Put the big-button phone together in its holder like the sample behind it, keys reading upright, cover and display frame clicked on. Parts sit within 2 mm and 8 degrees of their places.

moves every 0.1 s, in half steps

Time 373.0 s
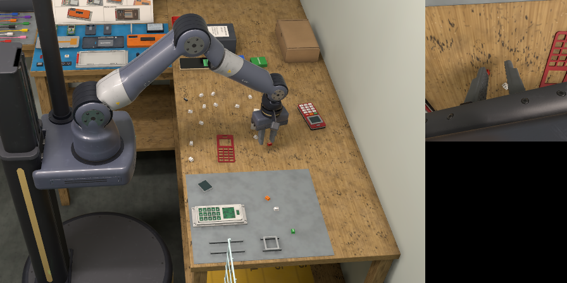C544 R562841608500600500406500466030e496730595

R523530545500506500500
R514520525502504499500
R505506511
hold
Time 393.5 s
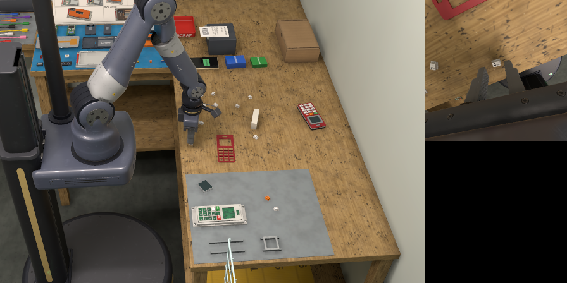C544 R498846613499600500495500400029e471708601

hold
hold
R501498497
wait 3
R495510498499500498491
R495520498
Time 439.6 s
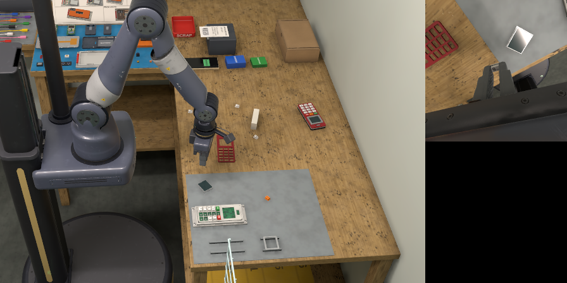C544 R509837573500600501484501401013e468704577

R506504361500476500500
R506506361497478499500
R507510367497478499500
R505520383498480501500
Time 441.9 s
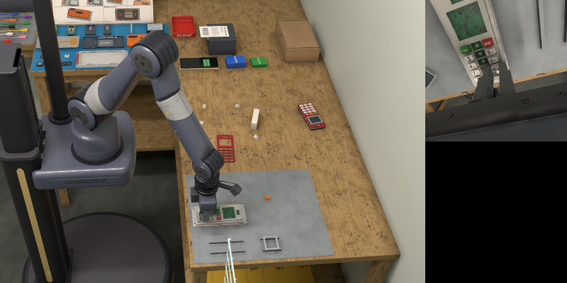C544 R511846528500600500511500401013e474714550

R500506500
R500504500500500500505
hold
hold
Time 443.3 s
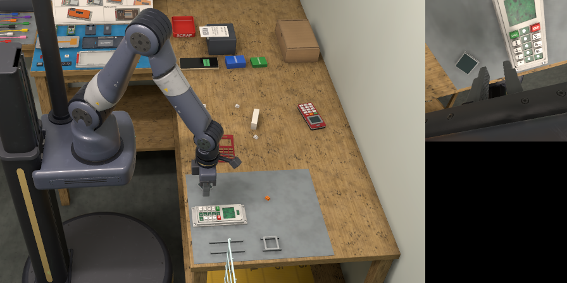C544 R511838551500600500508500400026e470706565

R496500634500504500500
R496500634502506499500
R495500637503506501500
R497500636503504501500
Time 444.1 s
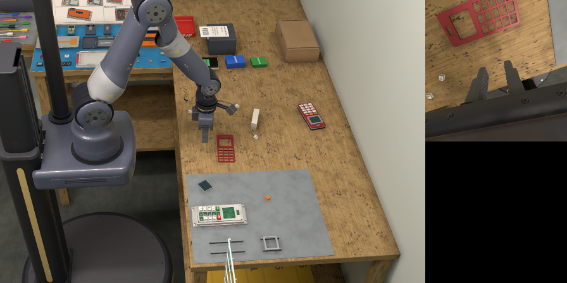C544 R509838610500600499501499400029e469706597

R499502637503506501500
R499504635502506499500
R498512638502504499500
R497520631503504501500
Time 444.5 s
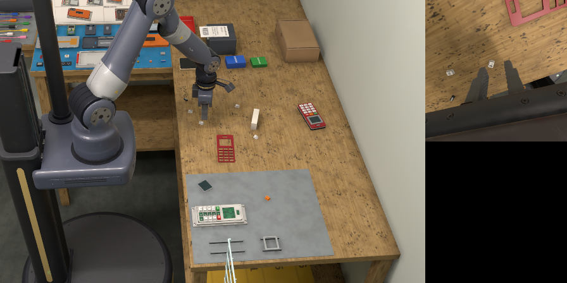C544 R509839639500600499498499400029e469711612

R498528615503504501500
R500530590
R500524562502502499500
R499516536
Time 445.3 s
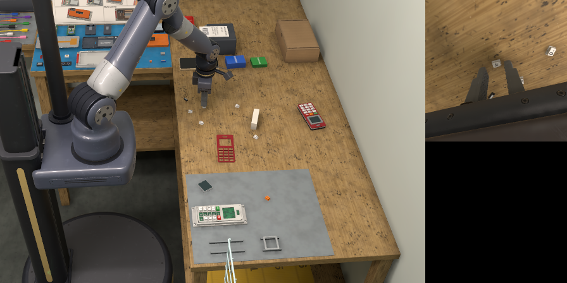C544 R509846662500600500495500400029e471720626

R499502498500500500491
R497510497500502500500
R495516498
R497518497
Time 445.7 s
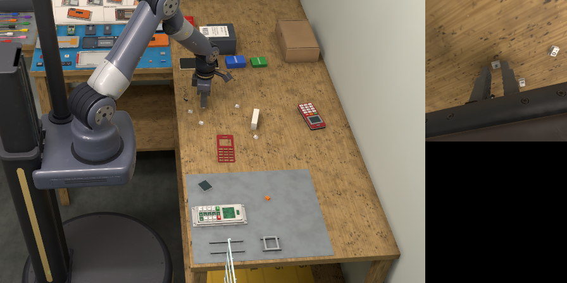C544 R508849662500600500494500400020e472721627

R498514496
R499508498
R499502498500500500490
hold
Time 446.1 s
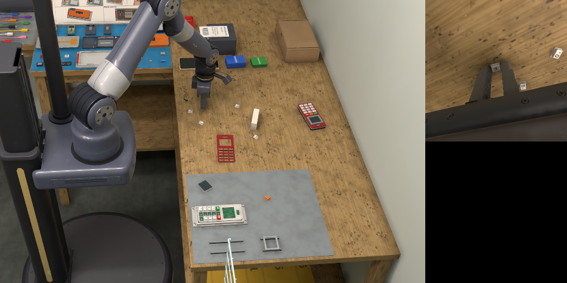C544 R508850662500600500494500400015e473723628

hold
hold
hold
R499492498
R498482496
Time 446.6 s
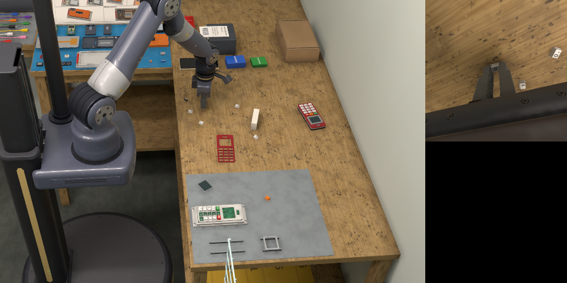C544 R508849662500600500494500400013e473722628

R498466481
R499454459
R499448421500496500500
R499452388
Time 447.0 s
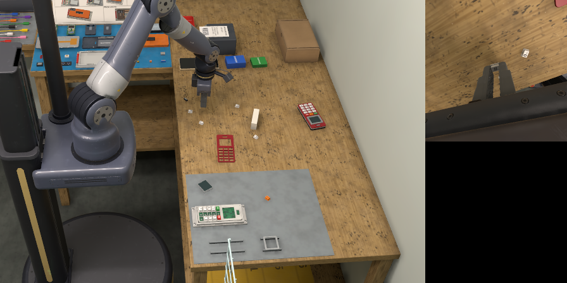C544 R508840650500600500496500400013e469715620

R499468368500496500500
R499486364500494500500
R498496362
R498498362500496500500
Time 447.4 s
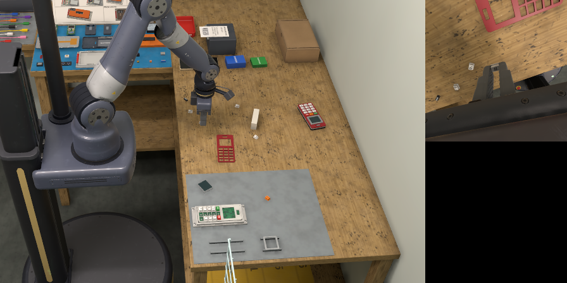C544 R508837621500600501499501400013e468707603

R498500362500494500500
R498500362
R499500364497496499500
R498500362497494499500
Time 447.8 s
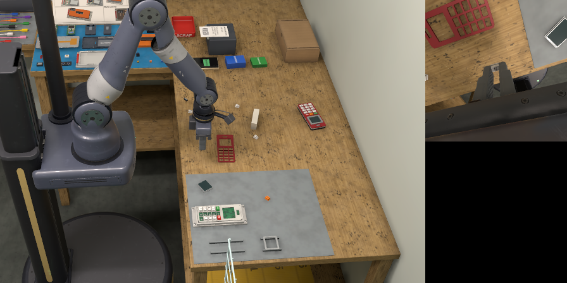C544 R508837591500600501503501400013e467704588

R498500362498494501500
R500500361498496501500
R500502361497496499500
R499504364497494499500
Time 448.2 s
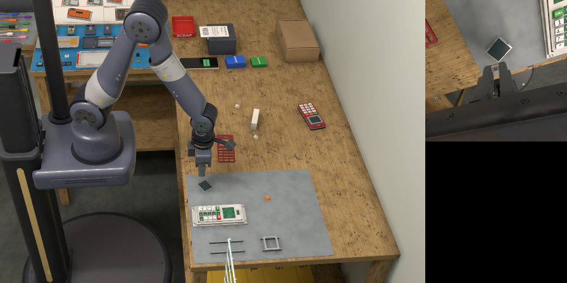C544 R507837561500600500506500400013e467704573

R500506361500494500500
R501512365500496500500
R501520383498496501500
R499526408
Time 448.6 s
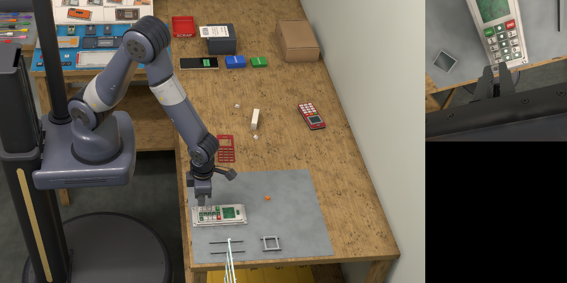C544 R507840535500600501510501400013e469708557

R499522436497498499500
R500516462497498499500
R501508482
hold
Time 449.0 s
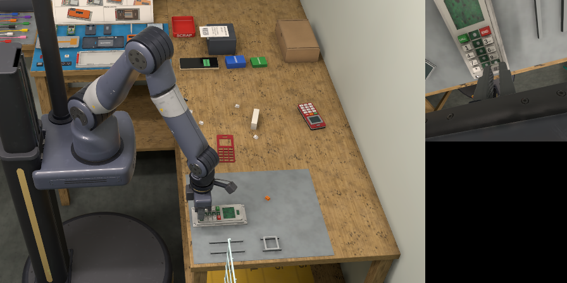C544 R507843528500600500511500401013e471712551

hold
hold
R500506500
R500514500
R499514498
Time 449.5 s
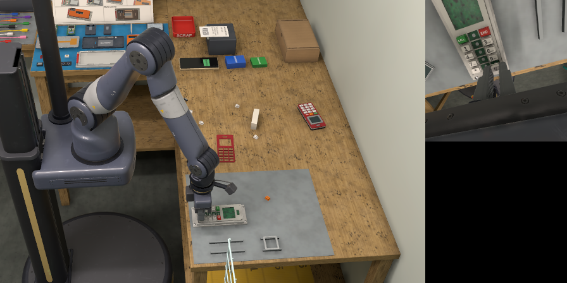C544 R507845528500600500511500401013e472713550

R499510498
R500506500
R498504501500500500505
hold
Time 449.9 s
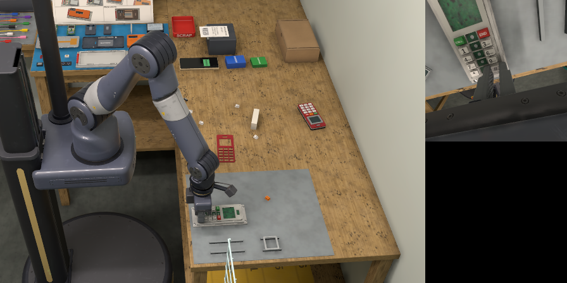C544 R507846527500600500511500401013e473714550

R498500501
hold
hold
R500492500
R499482503
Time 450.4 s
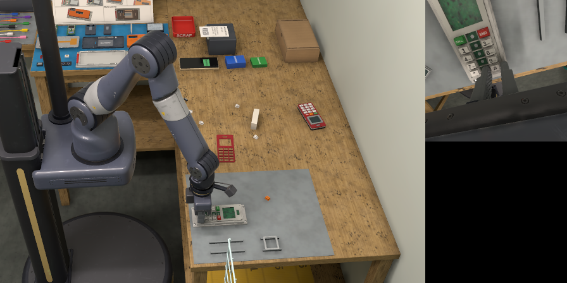C544 R507846527500600500511500401018e473713550

R499468516500496500500
R500460538500490500505
R499468573500484500500
R498480605500476500505
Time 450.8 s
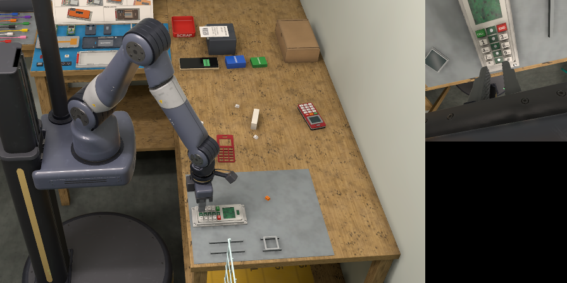C544 R507839536500600500518500402023e469708557

R496490621500472500500
R496498625502472499503
R497500627502472499500
R497500627500470500500
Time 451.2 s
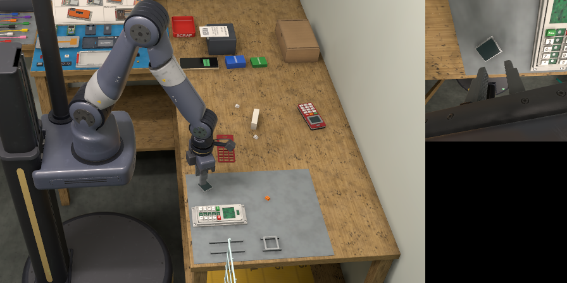C544 R507838563500600500538500407030e468705572

R500500628500470500500
R500500628503470501500
R498500629503470501500
R499500626502472499500
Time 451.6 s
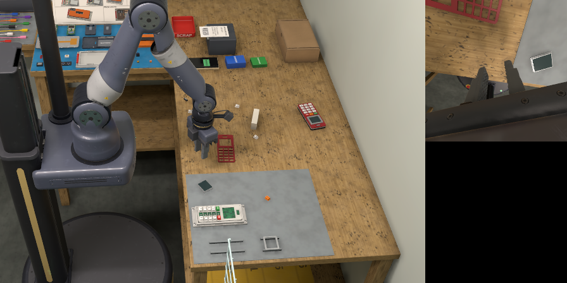C544 R507838591500600499558499418030e468704587

R499502626502472499500
R499506626503470501500
R500512628503470501500
R500520623502472499500
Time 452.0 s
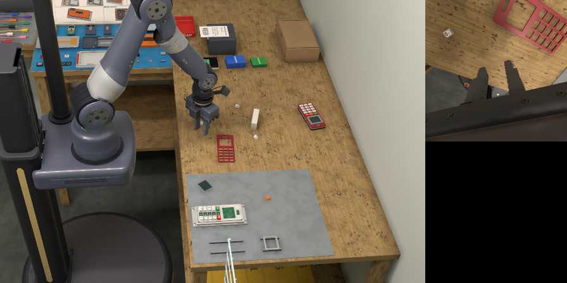C544 R506839618500600499574500433030e469707601

R499528606502476499500
R499530584503480501500
R501524559503486501500
R501514535502492499500
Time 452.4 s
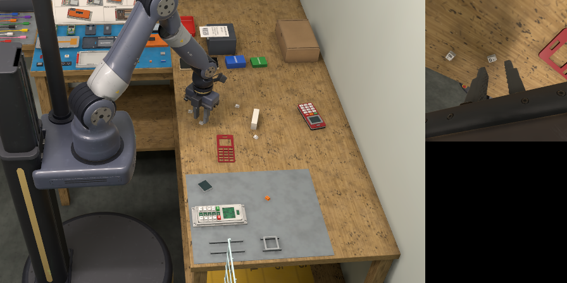C544 R506845638500600500583500444030e471713614

R500506515
hold
hold
hold
hold
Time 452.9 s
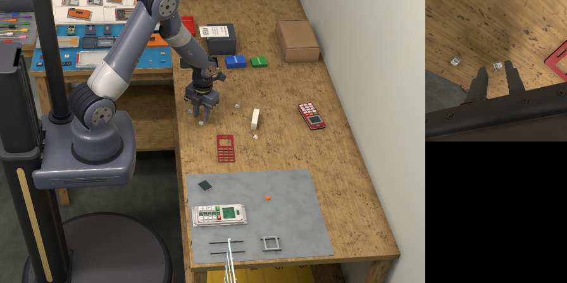C544 R506846640500600500584500446030e472714615

hold
R500498496
hold
hold
hold
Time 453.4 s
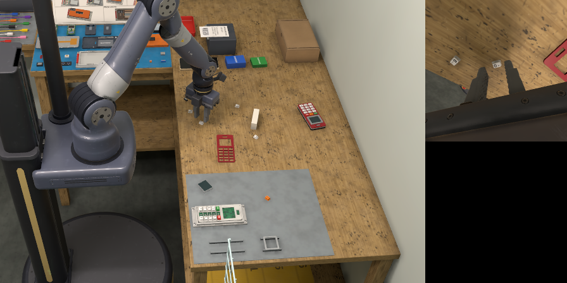C544 R506846639500600500584500446030e472714615

R498510496500498500490
R500518496
R500518496
R501512497
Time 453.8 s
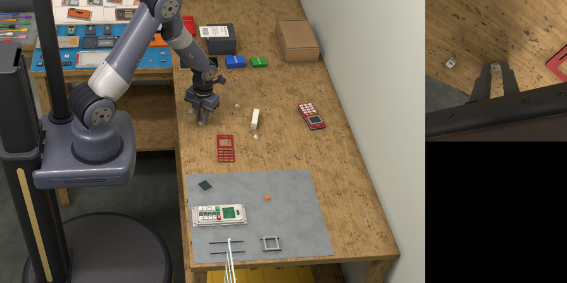C544 R507849639500600500584500446020e474716616

R499508498
R499504498500500500490
hold
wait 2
R499498498
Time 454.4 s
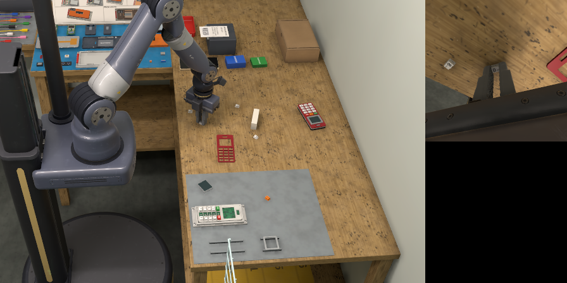C544 R507850639500600500584500446013e475717616

R499492498
R498484496
R499468483500504500500
R500456462500510500500
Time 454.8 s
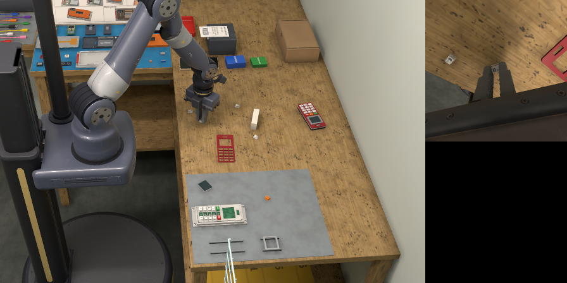C544 R507845637500600500583500445013e473714614

R500448428500518500500
R500450399500524500500
R499468384500526500500
R501486378500528500500
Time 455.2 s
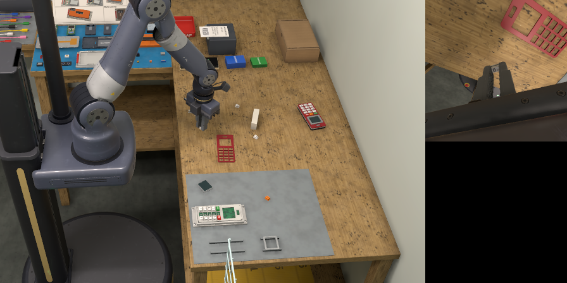C544 R507837615500600500572500431013e467706600

R500496377500530500500
R500498377498530501500
R499498375498530501500
R500500377497528499500
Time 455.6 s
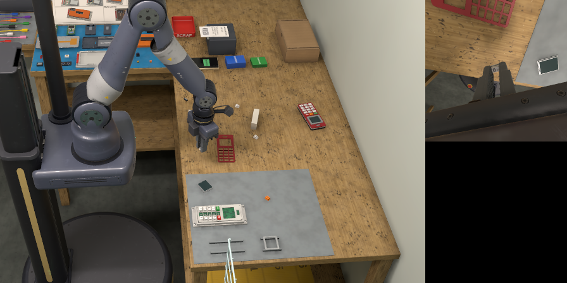C544 R507837588500600501555501416013e467704586

R500502377497530499500
R503502377500530500500
R503502377500528500500
R502504376498528501500
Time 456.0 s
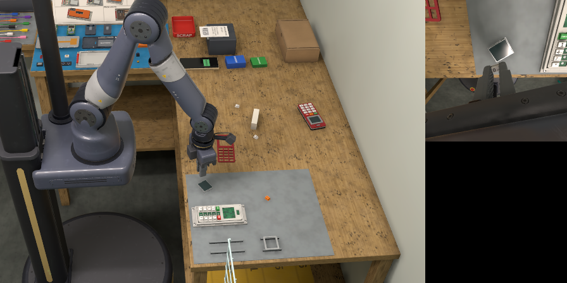C544 R507837562500600501535501406013e467704572

R500508377498530501500
R502512380497528499500
R502520395497524499500
R501526416498520501500
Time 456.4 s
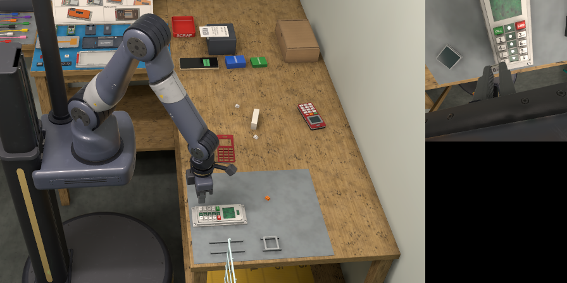C544 R507840538500600501516501401013e469708559

R501522445498514501500
R501514464
R501506484499502498500
R500502496
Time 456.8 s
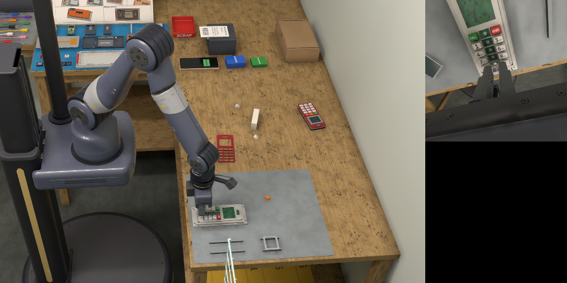C544 R507843531500600501511501401013e471711553

hold
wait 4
R499500503
hold
hold
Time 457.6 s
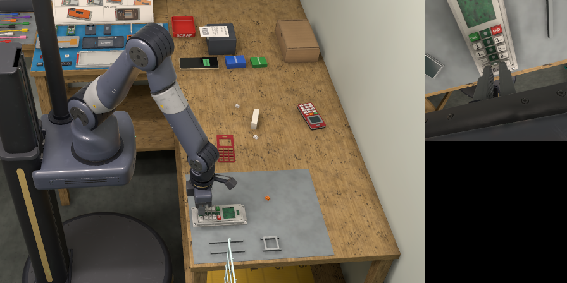C544 R507843532500600500511500401013e471711553

R500498500
hold
R500502500
R498508501
R498510501
R498510501
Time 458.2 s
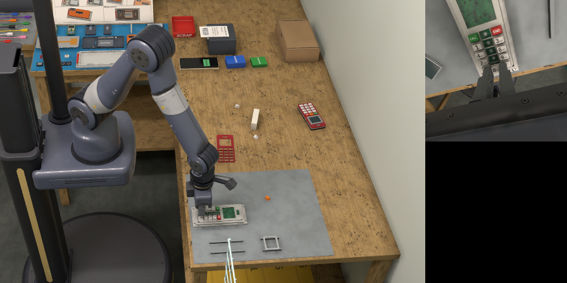C544 R507844532500600500511500401013e472712553

R498508501
hold
R500502500500500500505
hold
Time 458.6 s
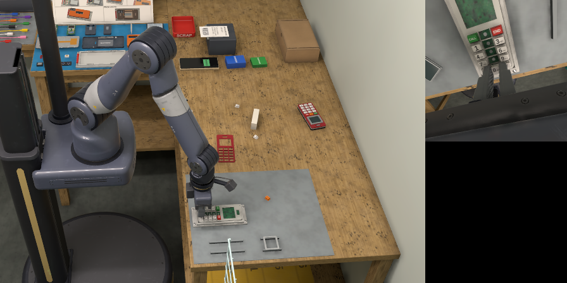C544 R507846532500600500511500401016e473712552

hold
hold
R498494501
R498486501
